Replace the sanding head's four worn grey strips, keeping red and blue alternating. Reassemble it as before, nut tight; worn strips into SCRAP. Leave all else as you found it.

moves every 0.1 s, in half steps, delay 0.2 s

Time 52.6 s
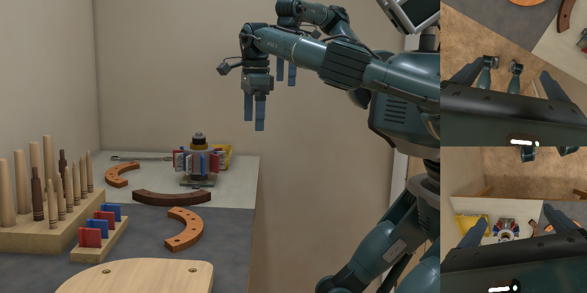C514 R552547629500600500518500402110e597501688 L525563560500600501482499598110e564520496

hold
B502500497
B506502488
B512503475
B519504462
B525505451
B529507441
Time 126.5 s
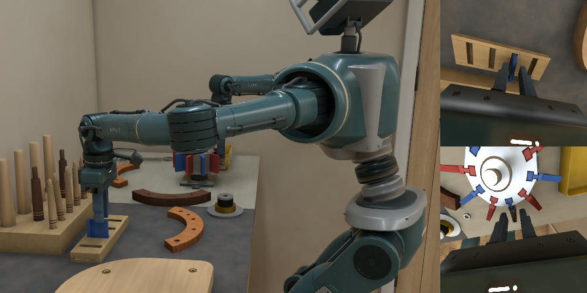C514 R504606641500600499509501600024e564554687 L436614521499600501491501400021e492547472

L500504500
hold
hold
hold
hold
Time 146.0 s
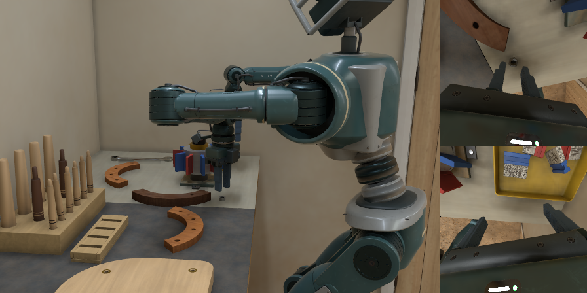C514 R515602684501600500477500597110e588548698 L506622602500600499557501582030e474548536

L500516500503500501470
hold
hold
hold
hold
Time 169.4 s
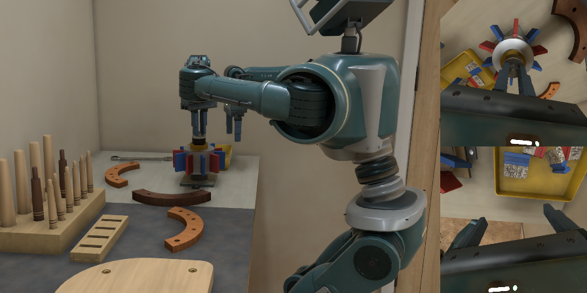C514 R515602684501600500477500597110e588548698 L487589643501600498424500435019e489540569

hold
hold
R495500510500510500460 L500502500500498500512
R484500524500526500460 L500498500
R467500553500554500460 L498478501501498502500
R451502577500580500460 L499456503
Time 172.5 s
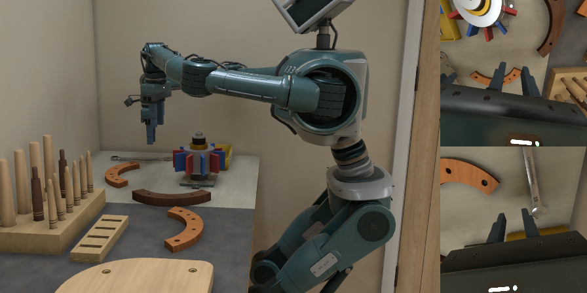C514 R439610690500600500504500600032e513551714 L454579629501600500466500406030e490535564

hold
hold
R501498502 B500500500
R497500514
R490502530
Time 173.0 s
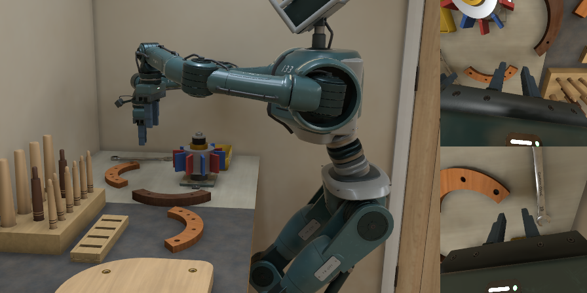C514 R434610687500600500499500600032e504551715 L452579627501600500470500405030e491535564

R479500562
R474500587e497490495
R477506580
R484510554
R492510526
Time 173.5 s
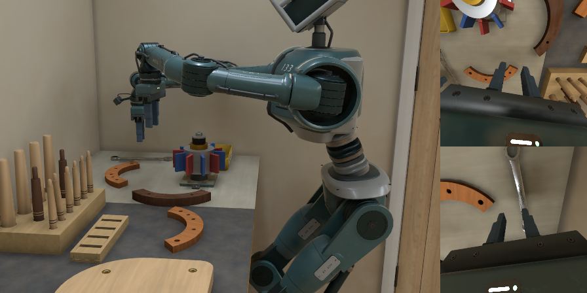C514 R430610701501600500499500600032e504550714 L451579627501600500470500405030e491534564

hold
hold
R500500500
hold
hold
R498500501
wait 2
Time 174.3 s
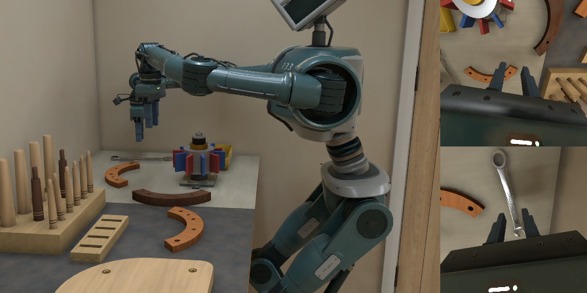C514 R428611706500600500499500600032e503550713 L451579627501600500470500405030e491534563

hold
R499508494500498500500 L509476506
R497518488500496500500 L522452517
R498538489 L548452541500502500500
R500556496 L572470559500504500500
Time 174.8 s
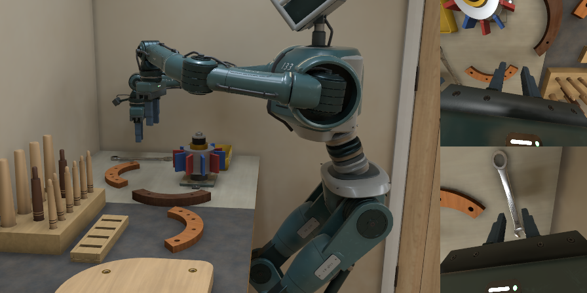C514 R428612706500600500498500600032e502551713 L453576628501600500470500405030e491533564

R500570500 L583486571
R499568503 L582496569500504500500e510490539
R500550500 L566500553
R500530500501500502468 L542500533500502500500
R499512498 L518500515
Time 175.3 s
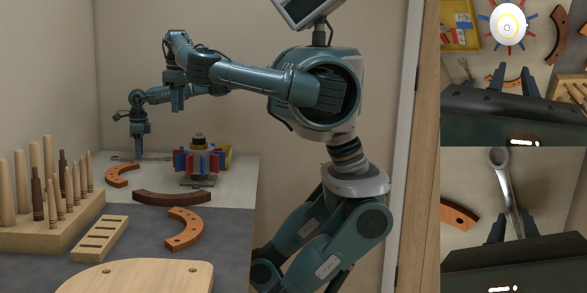C514 R428628705501600500497500600032e501557709 L472570643500600500467500406030e493529572

hold
R500502500 L500500500
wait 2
R500500500
R500492500
R501478497
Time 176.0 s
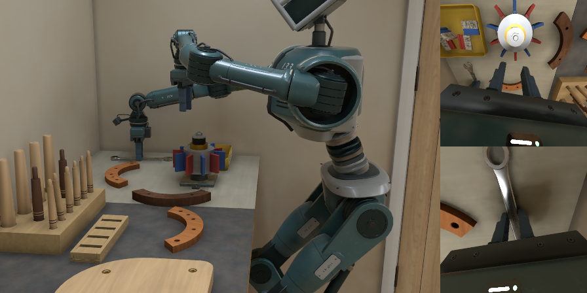C514 R428630705500600500497500600019e501559708 L476570646500600500467500406030e494529575

R501446490 L500500500
R501418476499502498500
R505400443499506498500
R511396411500508500500
R513394398500510500500
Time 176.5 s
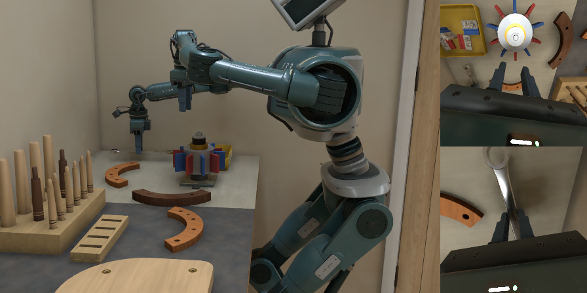C514 R428620702500600500498500600019e502554711 L475570646500600500467500406030e494529575

R511398404500510500500
R509416434
R505438466499502498500
R502466487
hold
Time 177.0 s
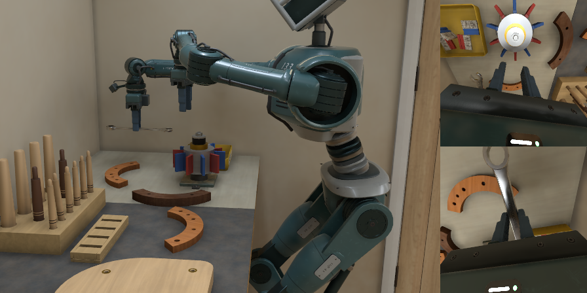C514 R430594680499600501505499600019e500544709 L475570646500600500467500406030e494529575

R500498500
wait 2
B500502500
B498506500
B496513500
B495520500
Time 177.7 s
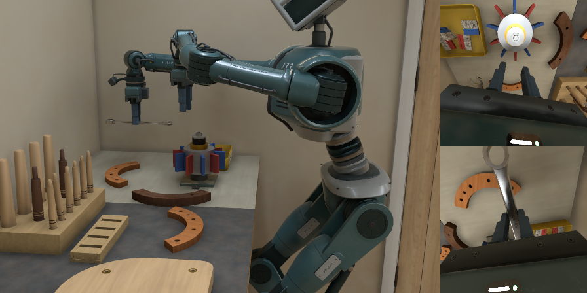C514 R431590678500600500506500600019e499542708 L475570646500600500467500406030e494529574

B494527500
B492531499
B491534499
B491534499
B491534500
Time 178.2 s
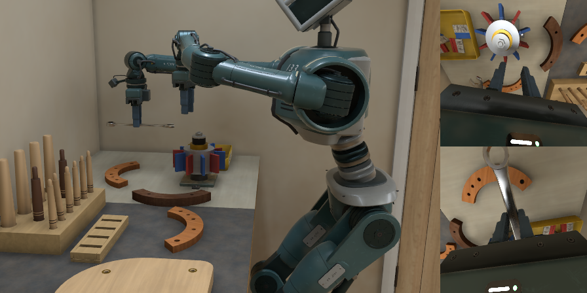C514 R434590667500600500506500600019e502542697 L478571635500600500467500406030e497529563

B492532500
B493529500
B494524500
B495518500
B497511500
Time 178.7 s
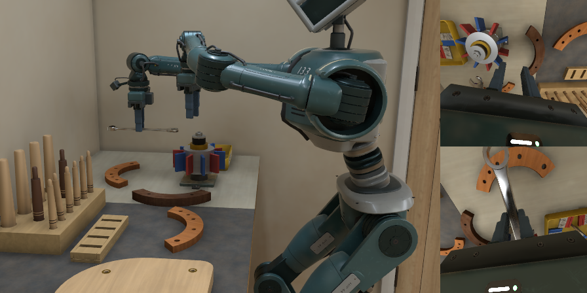C514 R438590650500600500506500600019e507542680 L483570618500600500467500406030e501529546

hold
hold
hold
hold
hold
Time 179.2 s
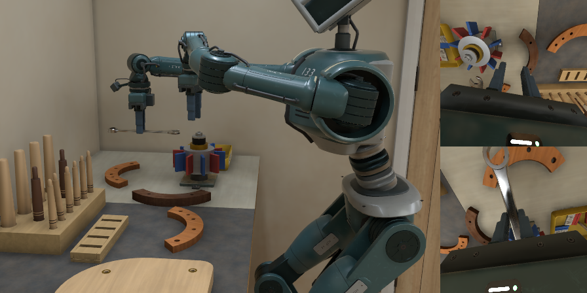C514 R440590645500600500506500600019e509542675 L485571613500600500467500406030e503529541

hold
R504494500
R523474495
R542456488
R547472488
R539506490
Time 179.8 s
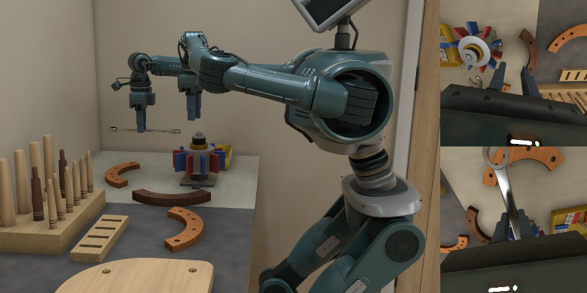C514 R442588645500600500506500600019e509541676 L484571613500600500467500406030e503529541

R523534495
R508540498501500497500
R500526500
hold
hold
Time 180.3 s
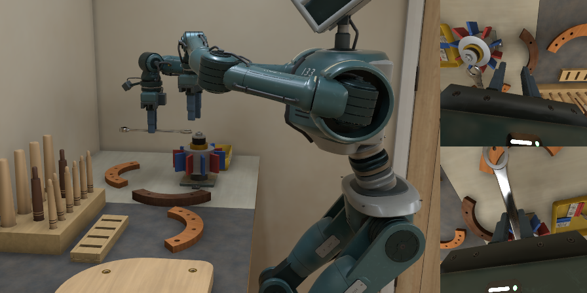C514 R450590643501600500506500600019e513543682 L485570613500600500467500406030e503529541

hold
hold
R505500497
R510500494498498501500
R517500497
R523498502
